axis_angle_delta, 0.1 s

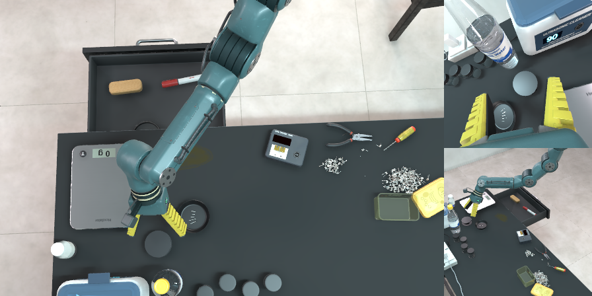R 482 -294 174, 61 7 -79, -6 -99 -14, 92. Base. Camera 555 -144 1339, -23 1 -97, 4 100 0

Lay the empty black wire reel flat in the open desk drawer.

position: 0.6 -0.1 -0.9; rotation: 0.28 0.05 -0.96 1.0
